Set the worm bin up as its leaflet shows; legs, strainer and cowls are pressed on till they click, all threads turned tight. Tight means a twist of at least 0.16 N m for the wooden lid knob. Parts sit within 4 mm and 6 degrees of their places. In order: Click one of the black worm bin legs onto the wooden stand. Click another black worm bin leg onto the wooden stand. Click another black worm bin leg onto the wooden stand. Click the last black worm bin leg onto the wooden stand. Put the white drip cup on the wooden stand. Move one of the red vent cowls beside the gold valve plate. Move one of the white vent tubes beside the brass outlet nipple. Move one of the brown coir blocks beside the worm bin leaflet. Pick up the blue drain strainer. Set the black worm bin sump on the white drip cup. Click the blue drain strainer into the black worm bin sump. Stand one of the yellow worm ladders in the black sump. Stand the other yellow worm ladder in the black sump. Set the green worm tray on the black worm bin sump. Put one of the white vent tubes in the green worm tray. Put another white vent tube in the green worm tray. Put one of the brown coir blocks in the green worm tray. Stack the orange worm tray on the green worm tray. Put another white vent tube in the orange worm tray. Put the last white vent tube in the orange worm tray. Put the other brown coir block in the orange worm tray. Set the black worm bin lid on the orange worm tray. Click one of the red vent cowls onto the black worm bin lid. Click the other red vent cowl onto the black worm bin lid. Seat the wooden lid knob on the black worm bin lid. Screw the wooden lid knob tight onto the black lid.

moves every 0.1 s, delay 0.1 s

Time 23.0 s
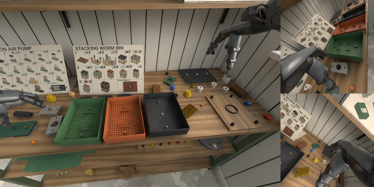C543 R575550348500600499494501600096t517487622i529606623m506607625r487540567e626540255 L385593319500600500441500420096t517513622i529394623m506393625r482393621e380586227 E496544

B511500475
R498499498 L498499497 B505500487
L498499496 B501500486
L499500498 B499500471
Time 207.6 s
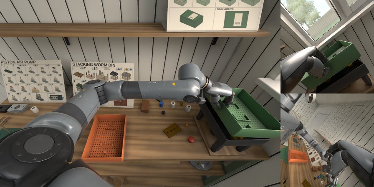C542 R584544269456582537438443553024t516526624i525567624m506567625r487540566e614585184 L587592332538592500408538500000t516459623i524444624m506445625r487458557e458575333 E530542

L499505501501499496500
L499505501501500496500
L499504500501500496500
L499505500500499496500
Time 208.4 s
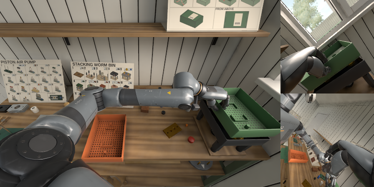C542 R584544269456582537438443553024t516526624i525567624m506567625r487540566e614585184 L586597332546589502411546499000t517459623i524444624m506445625r486457557e455582330 E530542

L499504500500500498500
L500504500
L499505500
L499505500
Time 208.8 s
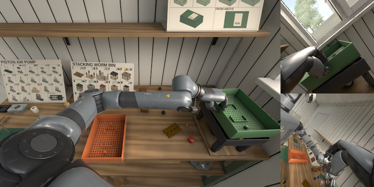C542 R584544269456582537438443553024t516526624i525567624m506567625r487540566e614585184 L586599333547588502412547499000t517459623i524444624m506445624r486457557e454583329 E530542

L499505500
L500505500
L500504500
hold
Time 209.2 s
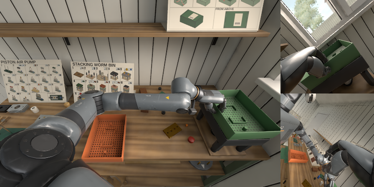C542 R584543269456582537438443553024t516526624i525567624m506567625r487540566e614585184 L586601333548588502412548499000t517459623i524445624m506445625r486457557e454584329 E530542

hold
hold
L500503499500500501500
L500503499500500502500t505474488
L501504499500500503500
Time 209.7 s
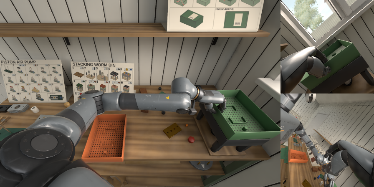C542 R584544269456582537438443553024t516526624i525567624m506567625r487540566e614585184 L586601333546589502411546500000t517459623i524445624m506445625r486457557e455584329 E530542

L501505500500500503500
hold
L500500500500500499500
hold
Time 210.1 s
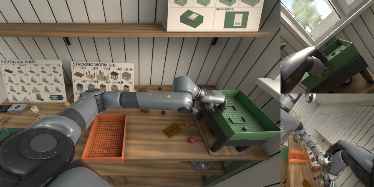C541 R584544269456582537438443553024t516526624i525567624m506567625r487540566e614585184 L586601333545589502411545500000t517459623i524445624m506445625r486457557e455583330 E530542

hold
L500500500
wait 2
L500499500
L500493500500499499500
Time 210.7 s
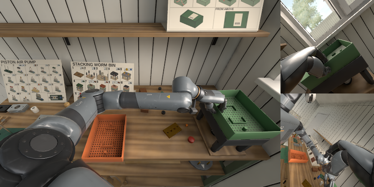C542 R584543269456582537438443553024t516526624i525567624m506567625r487540566e614585184 L586601333545589502411545500000t517459623i524445624m506445625r486457557e455583329 E530542

L500487500
L500489500
hold
hold
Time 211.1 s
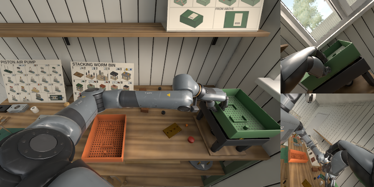C542 R584544269456582537438443553024t516526624i525567624m506567625r487540566e614585184 L586598333545589503411545499000t517459623i524445624m506445624r486457557e455582330 E530542

hold
L500499500500501499500
L499499500500503498500
L499500500501503498500
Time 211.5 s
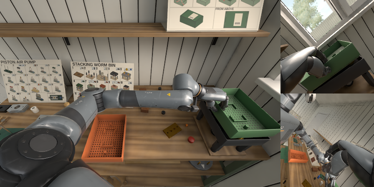C542 R584544269456582537438443553024t516526624i525567624m506567625r487540566e614585184 L586598333546589502411546500000t517459623i524445624m506445624r486457557e455581330 E530542

L499503500
L499505499500501499500
L500505499
L500504500
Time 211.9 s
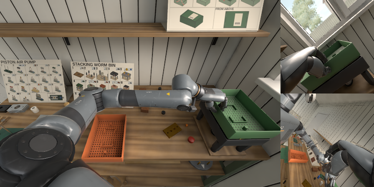C542 R584544269456582537438443553024t516526624i525567624m506567625r487540566e614585184 L586600333546589501411546503000t517459623i524445624m506445624r486457557e455581330 E530542

L500505500
L499504499
L499502499
L500499500
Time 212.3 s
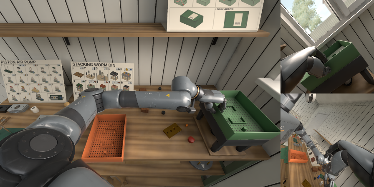C542 R584544269456582537438443553024t516526624i525567624m506567625r487540566e614585184 L586601333547588501412547503000t517459623i524444624m506445624r486457557e455582330 E530542

L500499500
hold
hold
hold
hold
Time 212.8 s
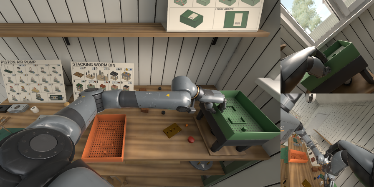C542 R584544269456582537438443553024t516526624i525567624m506567625r487540566e614585184 L586601333546589501411546503000t517459623i524445624m506445624r486457557e454582330 E530542

Lt504475489m500515492
L500499500500500500500t502488495i499508497m500507496
Lt500501500i500499500m500500499
Lm500499500
L499496499t500501500i500498500m500498500
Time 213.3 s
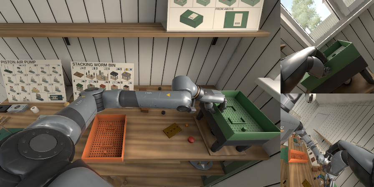C542 R584544269456582537438443553024t516526624i525567624m506567625r487540566e614585184 L586601333546589501411546503001t517461623i524443625m506444625r486457557e455582330 E530542

L498483498t500501500i500498500m500498500
L496467496499498500500t500502500i500497500m500497500
L484454491496496502500t500510500i501492500m500492500r500501504
L469449486493494504500t500515500i501487500m500487500r500502506
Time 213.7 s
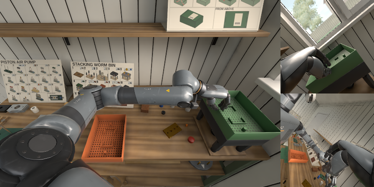C542 R584544269456582537438443553024t516526624i525567624m506567625r487540566e614585184 L583589331545589500411545499009t517465623i525439625m506439625r487458558e453577331 E530542

L450458486489492506500t500518500i502483500m500484500r500502507
L438473489485492508500t500516500i501485500m500485500r500501505
L435483496484494509500i501492500r500500504
L436486503485496509500r500500502
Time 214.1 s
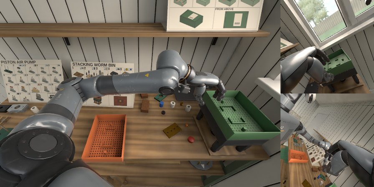C541 R584543269456582537438443553024t516526624i525567624m506567625r487540566e614585184 L559575326537592488408535481047t517484623i527421625m506421625r487459565e434568330 E530542

L437488510487496510500
L436490514489495511500
L434494516492493512500e452462468
L434498518494493513500e457458463
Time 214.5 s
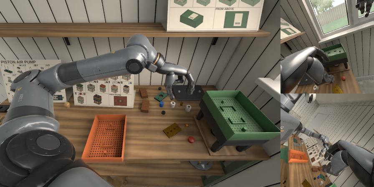C542 R584543269456582537438442553024t516526624i525567624m506567625r487540566e614585184 L531571331525594476407517469050t517486623i527420625m506420625r487459566e411554319 E530542

L444500517495493511500r500500501
L456502515497494509500
L461504514498495508500e485490478
L460506515499495508500e485517484
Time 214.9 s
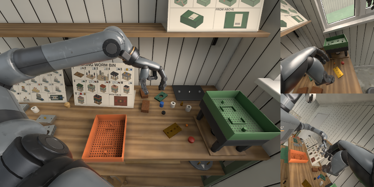C541 R584544269456582537438443553024t516526624i525567624m506567625r487540566e614585184 L510571337515595474408503460050t517486623i527420625m506420625r487460567e400542306 E530542

L453508517499493508500e486533486
L441511522500490509500e484540481
L434516524501488509500e484540475
L432518524502486509500
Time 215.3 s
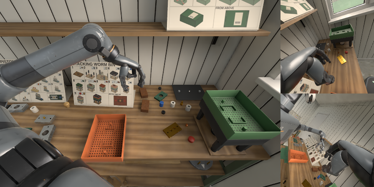C542 R584543269456582537438443553024t516526624i525567624m506567625r487540566e615585184 L487575345508597476415494448050t517486623i527420625m506420625r487459567e393558297 E530542

L432521523503485509500
L433523522503485508500
L432524520503484506500
L432525518503482505500
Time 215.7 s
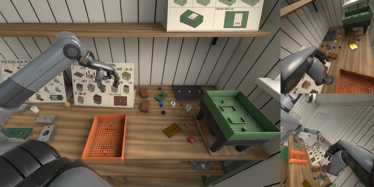C542 R584543269456582537438443553024t516526624i525567624m506567625r487540566e614585184 L458585355504598481430489429050t517486623i527420625m506420625r487459567e388572283 E530542

L431526516503481506500e494515465
L430525514504480506500e495511466
L430525513505478505500e497511466
L430525511505477504500
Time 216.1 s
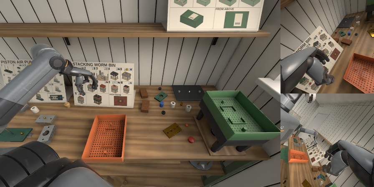C542 R584543269456582537438443553024t516526624i525567624m506567625r487540566e614585184 L429595362502599488455490411050t517486623i527420625m506420625r487459567e387578269 E530542

L429524510505477504500
L428522509505477504500
L427521508505475504500
L428520507505475503500
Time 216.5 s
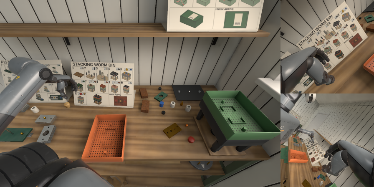C542 R584544269456582537438443553024t516526624i525567624m506567625r487540566e614585184 L399604367501600496488496401050t517486623i527420625m506420625r487459567e388583260 E530542

L427520506505475503500
L427520506504474502500e502504498
L428520507503474501500
L428522507501474501500
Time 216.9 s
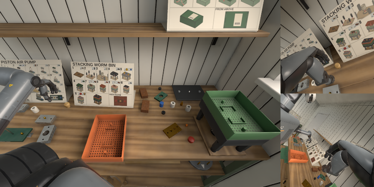C541 R584544269456582537438443553024t516526624i525567624m506567625r487540566e614585184 L368611370500600501526501403050t517486623i527420625m506420625r487459567e389585259 E530542

L429523506500475501500
L431524506499476501500
L436525506499477500500
L447527505499481500500
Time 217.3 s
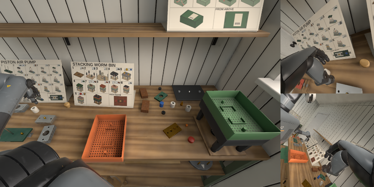C542 R584544269456582537438443553024t516526624i525567624m506567625r487540566e614585184 L339621373501600500558500418050t517486623i527420625m506420625r487459567e390585271 E530542

L459528504499485501500
L472527503500490502500
L483522501500494502500
L492512499
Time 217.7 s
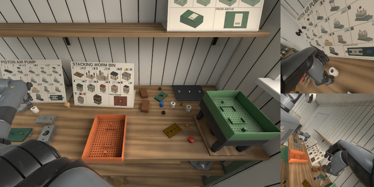C542 R584544269456582537438443553024t516526624i525567624m506567625r487540566e614585184 L326631375501600500570499429050t517486623i527420625m506420625r487459567e392584281 E530542

hold
hold
hold
hold
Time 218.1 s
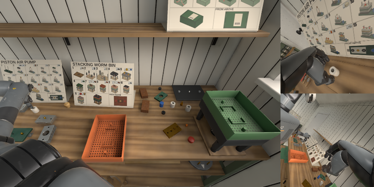C542 R584544269456582537438443553024t516526624i525567624m506567625r487540566e614585184 L325632374500600500570500429050t517486623i527420625m506420625r487459567e392584282 E530542

hold
L500501500
L499502500
hold
hold
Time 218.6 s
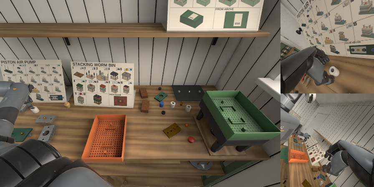C542 R584544269456582537438443553024t516526624i525567624m506567625r487540566e614585184 L325633374500600500570500429050t517486623i527420625m506420625r487459567e393584282 E530542

hold
L499512501t500495500i500504500m500505500
L499524502i500505500
L499527503t500495500i500505500m500506500
L499521502t500496500i500505500m500506500
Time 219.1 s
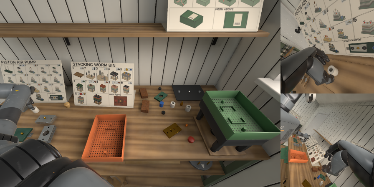C542 R584544269456582537438443553024t516526624i525567624m506567625r487540566e614585184 L325641375500600500570500429041t517482623i526425625m506425625r487459567e395586285 E530542

L500513501t500496500i500505500m500506500
L500507499t500496500i500505500m500506500
L500503499t500496500i500505500m500506500
Lt500496500i500505500m500506500
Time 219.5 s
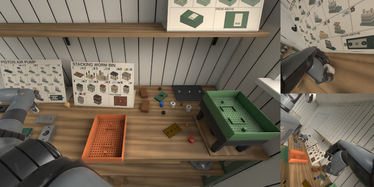C542 R584544269456582537438443553024t516526624i525567624m506567625r487540566e614585184 L324645375500600500570500429030t517478624i526430625m506432625r487459567e396587287 E530542

Lt500496500i500505500m500506500
Lt500501500i500505500m500501499
Lt500501500i500505500m500500499
Li499505500
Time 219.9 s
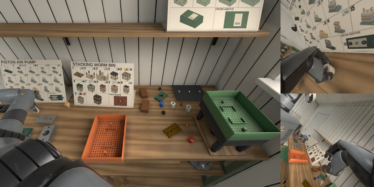C542 R584544269456582537438443553024t516526624i525567624m506567625r487540566e614585184 L324645375500600500570500429026t517478624i525436625m506435625r487459567e396587287 E530542

Lt501492499i500502499m500504499r500500499
Lt501483497i500504498m500508498r500500497
Lt501482496i500505498
Lt501481495i499508498m500509497r500500497
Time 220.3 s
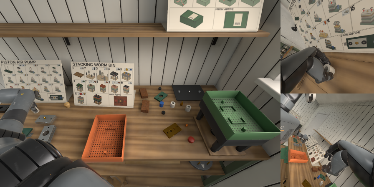C542 R584544269456582537438443553024t516526624i525567624m506567625r487540566e614585184 L324645375500600500570500429022t517476624i525437624m506436625r487459565e396587287 E530542

Lt502479494i499509497m500511496r500500497
Lt502479493i499510496m500512495r500500497
Lt502479494r500500497
Li499510497r500500497
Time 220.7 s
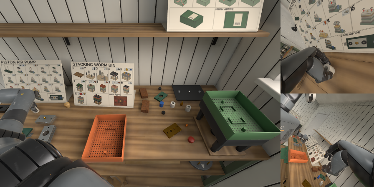C542 R584544269456582537438443553024t516526624i525567624m506567625r487540566e614585184 L324645375500600500570500429021t517475623i525438624m506436625r487459561e396587287 E530542

hold
L501498500r500499497
L505487502500502499500
L511475504500505498500e491492491
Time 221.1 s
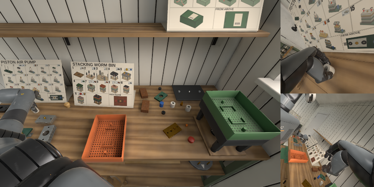C542 R584544269456582537438443553024t516526624i525567624m506567625r487540566e614585184 L325644375500600500570500429021t517475623i525438624m506436625r487459558e395587286 E530542

L526470510499512495500t502477493m500512495r500499499e491490491
L542471515498519493500
L552477517498523492500t502474492i499512496m500514494
L556482517499525491500t503471490i499513495m500515493
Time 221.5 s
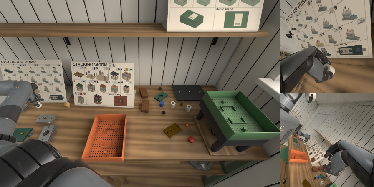C541 R584543269456582537438443553024t516526624i525567624m506567625r487540566e614585184 L342631381508600497550493414021t517475623i525438624m506436625r486458557e392584283 E530542

L558486514500527491500t503470489i499514495m500516493
L559487512502527492500
L559488508503527492500
L560489506505527492500
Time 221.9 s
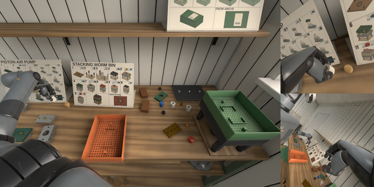C542 R584543269456582537438443553024t516526624i525567624m506567625r487540566e614585184 L364626385516599493517491402021t517474623i525438624m506436624r486458557e393585282 E530542

L561490504507527493500
L561491501508526493500
L562491498509526492500
L561492496510526492500e507513496
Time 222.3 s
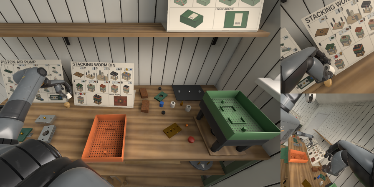C542 R584543269456582537438443553024t516526624i525567624m506567625r487540566e614585184 L390622386523597495477501403021t517474623i525438624m506436625r486458557e395591280 E530542

L560494492512526493500e507514494
L560495489514525493500
L560495486515525492500
L559496483516524492500
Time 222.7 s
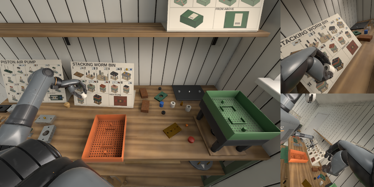C542 R584543269456582537438443553024t516526624i525567624m506567625r487540566e614585184 L416620383531595503444521420021t517474623i525438624m506436625r486458557e399598277 E530542

L558497480517523492500
L556498478517522492500
L552499477517520492500
L545500478516517492500
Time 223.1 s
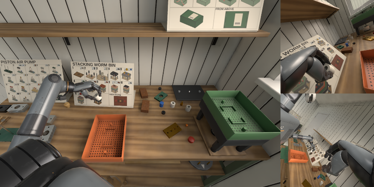C542 R584543269456582537438443553024t516526624i525567624m506567625r487540566e614585184 L441619374544589513425544450021t517474623i525438624m506436625r486458557e406607271 E530542

L535501481513513493500
L525501486509509495500
L512500493504505497500
L504500498t502477493i499510497m500513494r500499499
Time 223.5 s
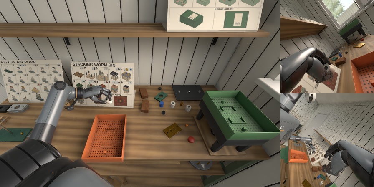C541 R584544269456582537438443553024t516526624i525567624m506567625r487540566e614585184 L454619367553582520423557472021t517474623i525438624m506436625r486458557e411612268 E530542

Lt502480494i499509497m500512495
hold
B500500499
B500500490
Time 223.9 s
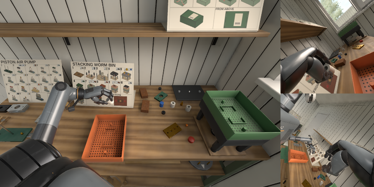C542 R584543269456582537438443553024t516526624i525567624m506567625r487540566e614585184 L455619367554582519423557472021t517475623i525438624m506436625r486457556e411612268 E530542

B500500473
L501499500 B500500453
R502500498 L503499500 B500500442
B500500438
